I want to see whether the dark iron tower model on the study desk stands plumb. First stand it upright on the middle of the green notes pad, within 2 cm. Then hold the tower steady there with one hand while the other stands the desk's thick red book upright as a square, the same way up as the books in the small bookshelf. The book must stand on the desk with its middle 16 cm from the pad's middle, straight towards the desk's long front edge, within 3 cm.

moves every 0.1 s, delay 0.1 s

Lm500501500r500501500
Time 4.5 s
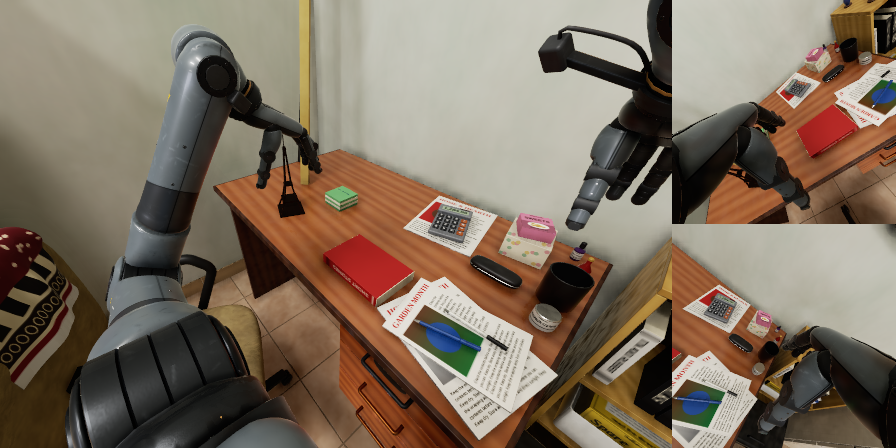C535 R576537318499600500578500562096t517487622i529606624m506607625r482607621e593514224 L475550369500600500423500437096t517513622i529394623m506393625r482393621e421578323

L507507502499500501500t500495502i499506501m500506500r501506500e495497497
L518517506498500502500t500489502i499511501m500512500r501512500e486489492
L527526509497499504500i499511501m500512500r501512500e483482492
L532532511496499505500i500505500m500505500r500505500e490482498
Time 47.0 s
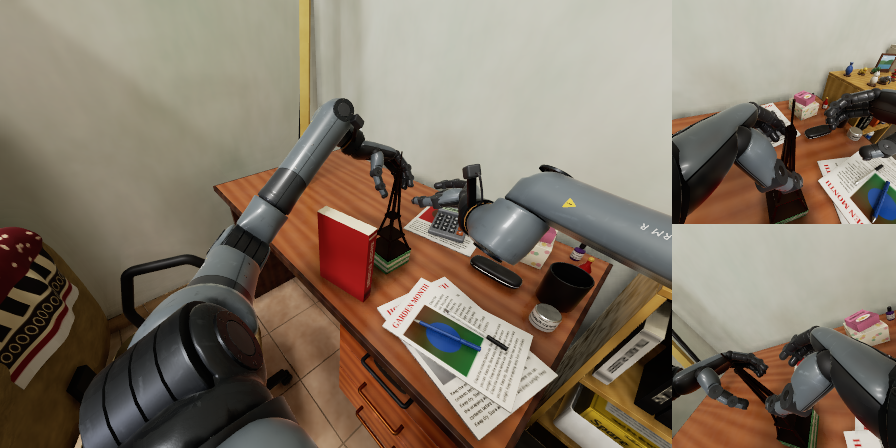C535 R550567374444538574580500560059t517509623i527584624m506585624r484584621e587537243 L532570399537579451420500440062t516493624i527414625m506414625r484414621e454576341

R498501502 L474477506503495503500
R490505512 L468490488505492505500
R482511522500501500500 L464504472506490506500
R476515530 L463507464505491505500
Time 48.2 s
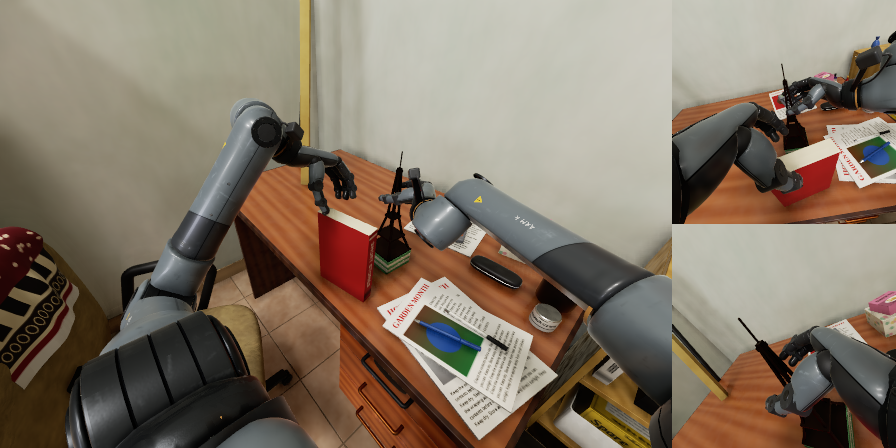C535 R536576393445537575581500559059t517509623i527584624m506585624r484584621e562546259 L498568373534590473437501422062t516493624i527414625m506414625r484414621e425590319

hold
hold
hold
R500500500 L500500499
L500500499
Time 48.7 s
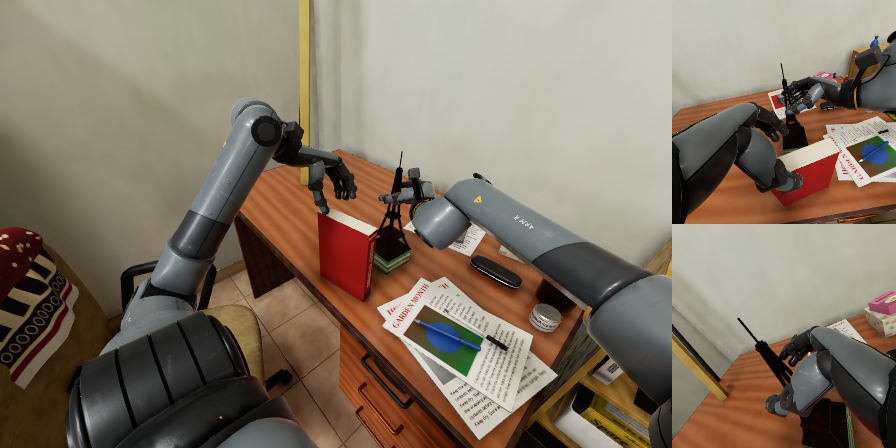C535 R536576393445537575581500559059t517509623i527584624m506585624r484584621e562546258 L498568373534590473437500423062t516493624i527414625m506414625r484414621e425590320

hold
hold
Rt500504500i500496500m500497500r500497500 L504509497t500496500i500501500m500503500r500503500
Rt500510500i499491500m500491500r501491500 L507518495t500491500i499507500m500509500r501509500
Rt500513500i499488500m500488500r501488500 L509524493t500488500i499510500m500512500r501512500
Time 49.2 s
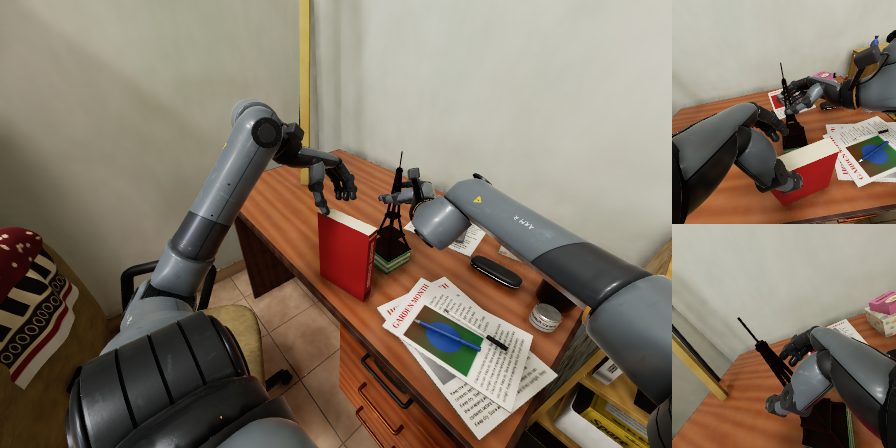C535 R536576393445537575581500559055t517511623i527582624m506583624r484583621e562546258 L499570372533590473437500423059t516491624i527414625m506416625r484416621e424592318

Rt500511500i499488500m500488500r501488500 L510525493t500489500i499510500m500512500r501512500
Rt500510500i499488500m500488500r501488500 L509523494t500490500i499511500m500513500r501512500
Rt500509500i499489500m500489500r500501500 L508520494t500491500i499513500m500513500r501513500
Rt500509500i500495500m500495500r500504500 L505512496t500490500i499513500m500500499r501506500
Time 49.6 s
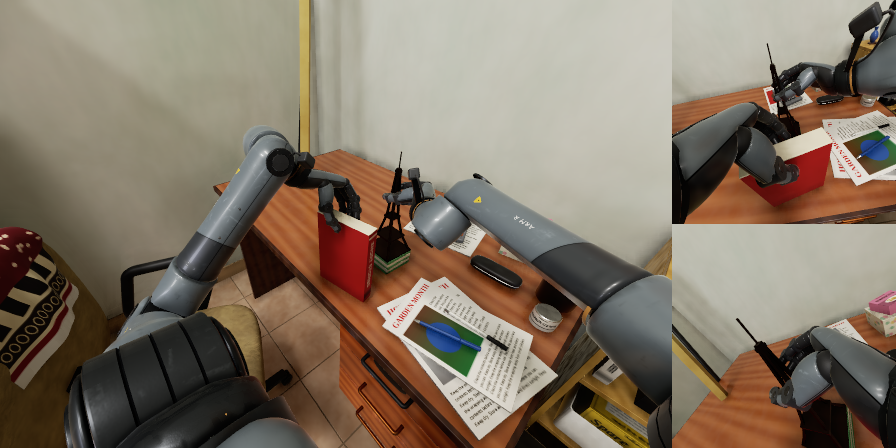C535 R536576393445537575581500559027t517524623i525567625m506568624r486568621e562546258 L503581370533590473437500423032t516478624i526428625m506431625r485431621e424596312

Rt500498500i500499500m500499500r500502500 Lt500502499i499508499m500497499r500500499
Rt501511497i499493498m500497499r500498499 Lt501492498m500505498r500503499
Rt503524492i499485495m500492497r500496499 Lt503478494i499511496m500511498r500505499
Rt504534486i498480492m500489495r500495499 Lt504464488i499517493m500514496r500504499
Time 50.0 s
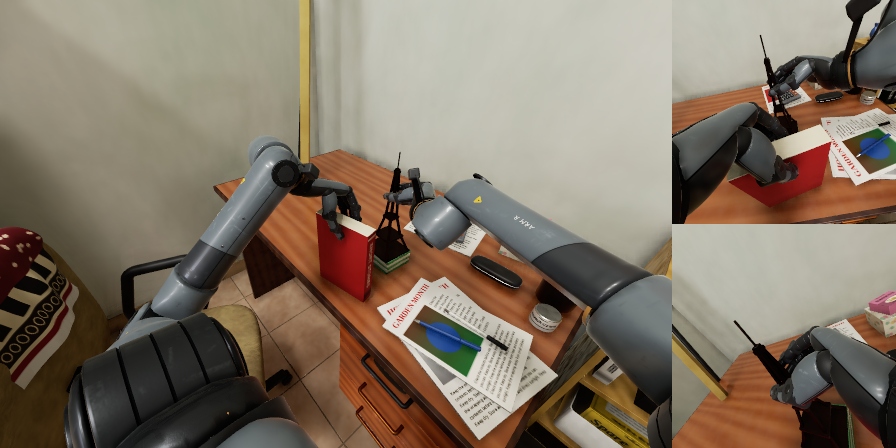C535 R536576393445537575581500559022t517526623i525564625m506566625r485571621e562546258 L503583369533590473437500423028t516479624i525434625m506433624r486434621e424597312

Lt505462486i498519493r500505498
Rt504533486i498479492m500488495r500496499 Lt505462486i498519493m500512496r500506498
Lr500505498
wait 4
Rt504531487i498480492
hold
hold
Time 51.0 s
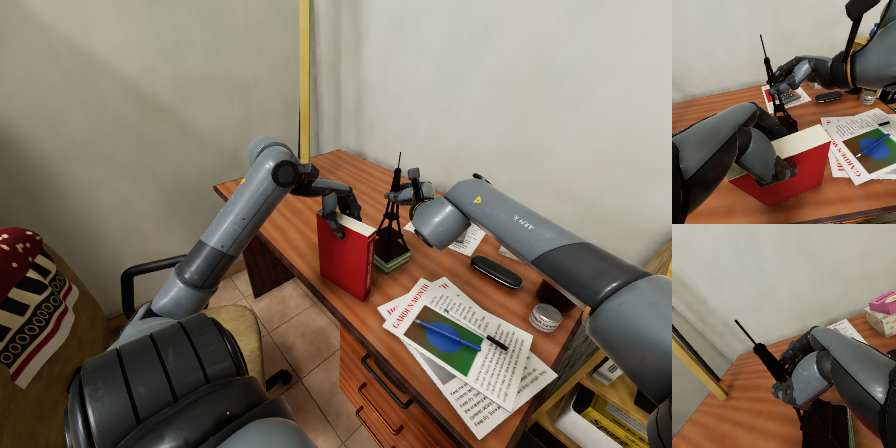C535 R536576393445537575581500559020t517528623i525564625m506566624r486568620e562546258 L503583369533590473437500423026t516477624i525435625m506434625r486434621e424597312

hold
L497489506500498500500
L493480515500496500500
L488482530500492499500
L482490542500489500500
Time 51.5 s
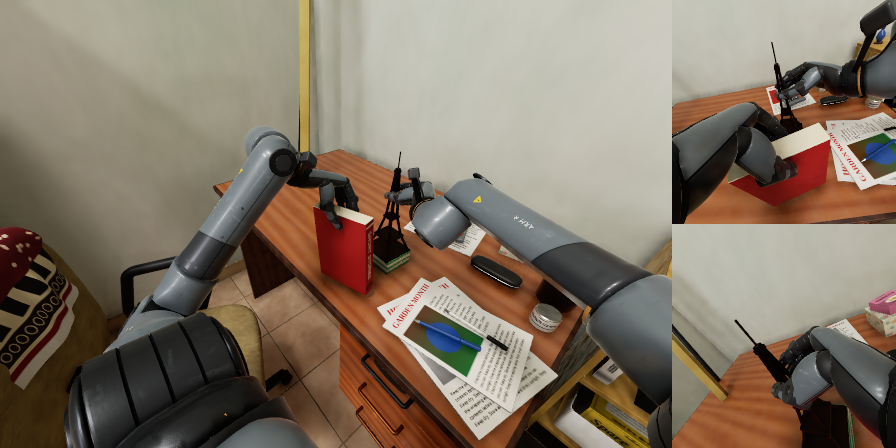C535 R536576393445537575581500559020t517528623i525564625m506566624r486568620e562546258 L501578376535590474441500419026t516477624i525435625m506434625r486434621e425594316

L479494548501487500500m500513494r500504499
L480496547501486500500
L483497541501484500500
L485498535501482500500
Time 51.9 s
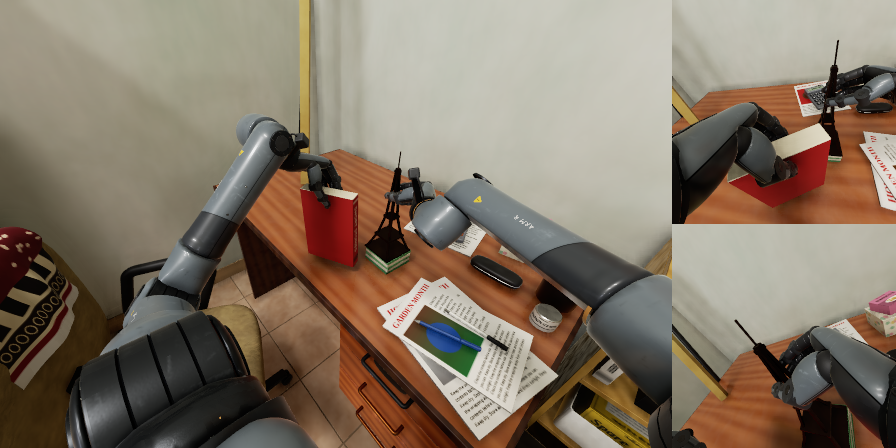C535 R536576393445537575581500559020t517528623i525564625m506566624r486568620e562546258 L492577396540590482460500408026t516477624i525435625m506435625r486434621e426589321

L486498531501481500500
L487498531500480500500
L487498530500481500500
L487498530501481501500
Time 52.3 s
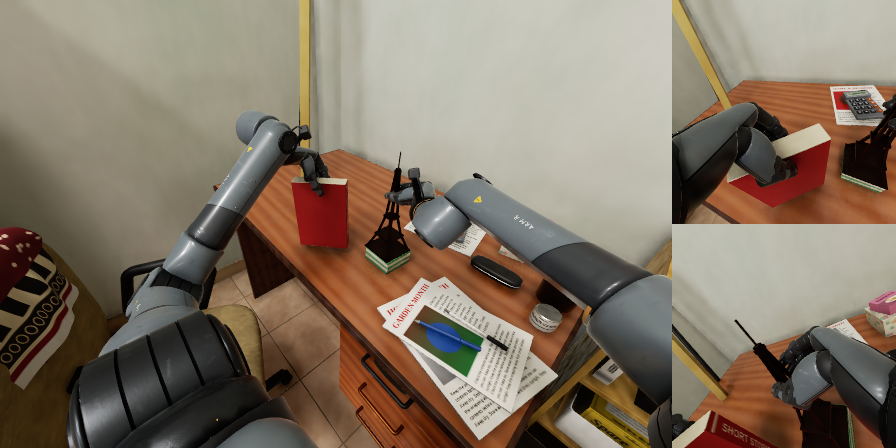C535 R536576393445537575581500559020t517528623i525564625m506566624r486568620e562546258 L486577411544590494487499401026t516477624i525435625m506435625r486434621e427586323

L487498531501481501500
L487498531501480500500
L488498530501481500500
L488498531501481500500
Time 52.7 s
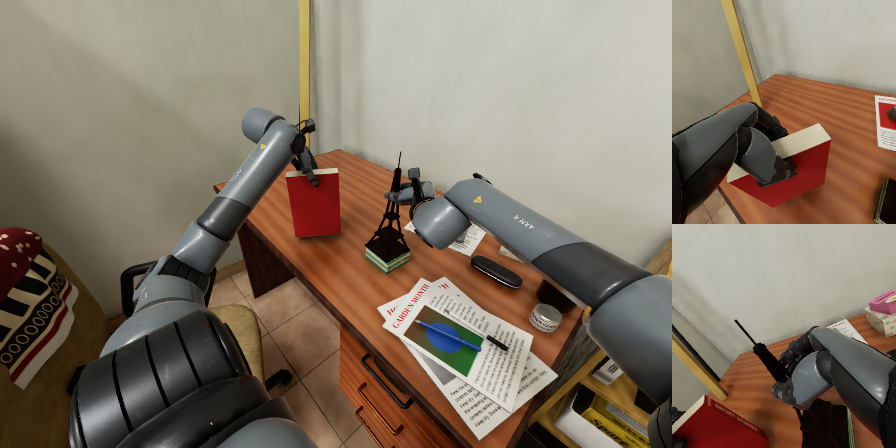C535 R536576393445537575581500559020t517528623i525564625m506566624r486568620e562546258 L481578425543590506516499401026t516477624i525435625m506435625r486434621e429583327

L488497531501481500500
L488497530501481501500
L489498528501482501500
L490498527501483500500
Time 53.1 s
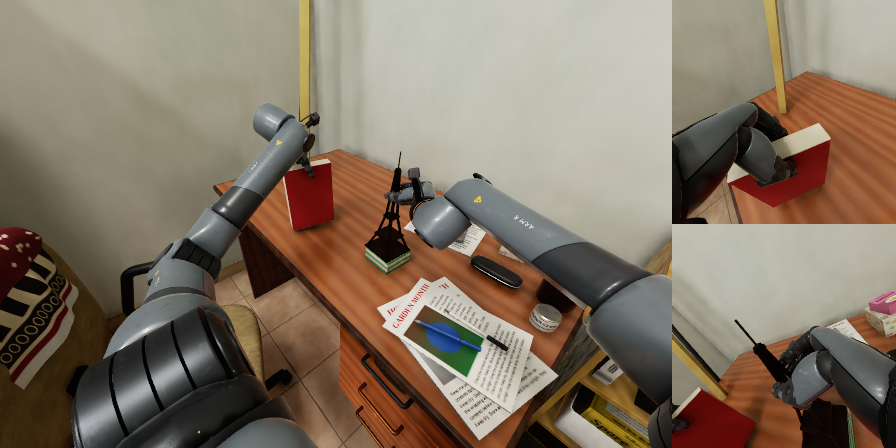C535 R536576393445537575581500559020t517528623i525564625m506566624r486568620e562546258 L475578439539590518542499409026t516477624i525435625m506435625r486434621e435578333

L492498523501485500500
L494499517501488501500
L497503510501493501500
L499507504
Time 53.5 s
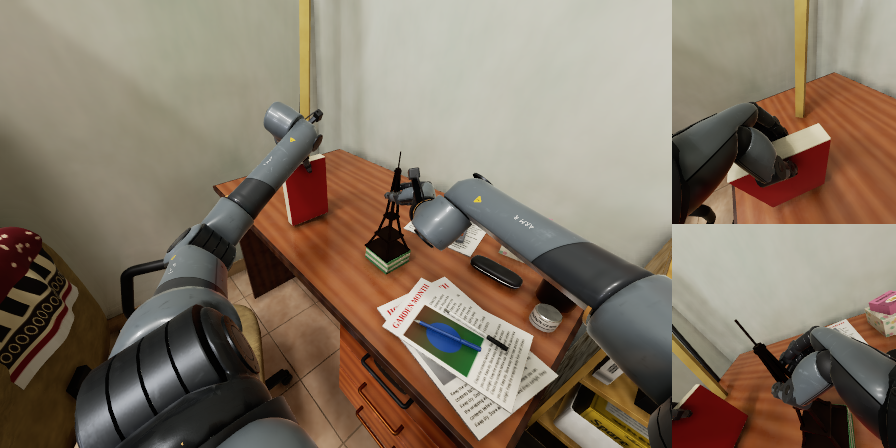C536 R536576393445537575581500559020t517528623i525564625m506566624r486568620e562546258 L472580447535590525557500418026t516477624i525435625m506435625r486434621e440575336

L500508500e498503498
L500506499e496502497
L500505498
hold
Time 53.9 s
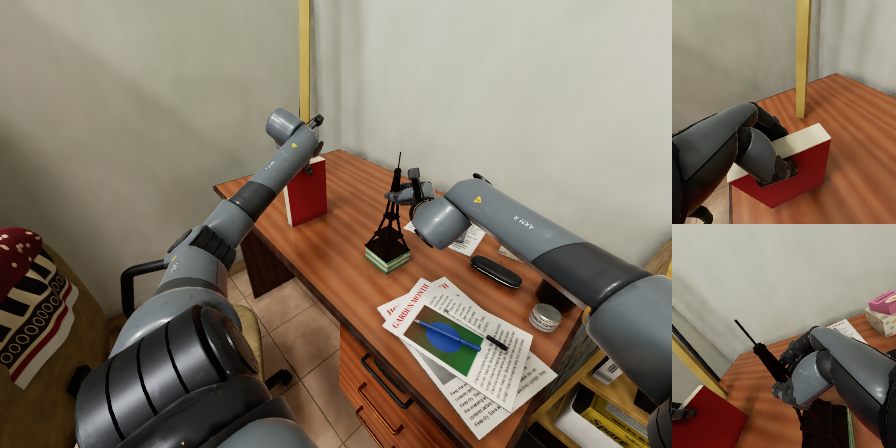C535 R536576393445537575581500559020t517528623i525564625m506566624r486568620e562546259 L472582448535590526557501418025t517477624i525435625m506435625r486435620e439576336

hold
hold
L499506499t502472491i499512497m500512496
R500500500 Lt501484499i501494500m500500499r500499500
Lt499518502i504463496m500473499r498481501
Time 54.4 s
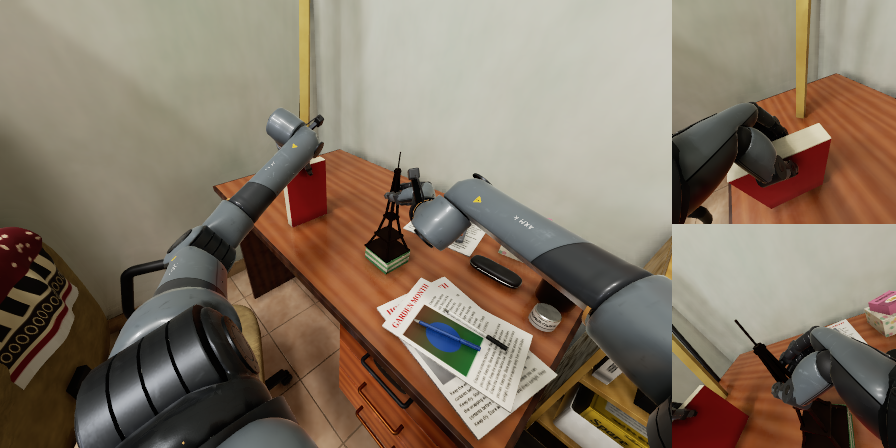C535 R536576393445537575581500559020t517528623i525564625m506566624r486568620e562546259 L472582448535590526557501418026t517477624i525433625m506434625r486434621e439576336

Lt498547493i505447488m500452493r496459497
Lt500559483i505449484m500445486r495448488
Rt505531488 Lt501545480r496456483
L500500500t501521487r497473486
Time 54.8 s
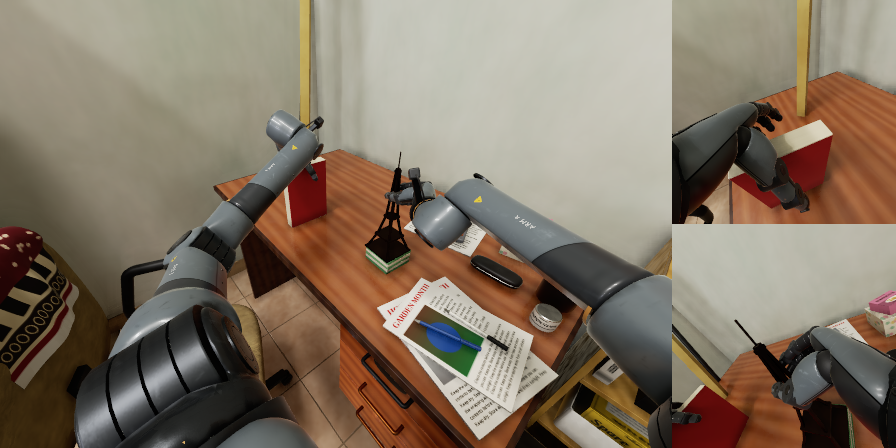C535 R536576393445537575581500559020t517528623i525564625m506566624r486568620e562546258 L472583447535590525557501418096t518521617i531377611m506378614r481382612e439576336

R500500500 L500500500i501493495m500491494
R499500500 Lm500494495r499495497
Lm500496497
L499498499t500503496i500499499
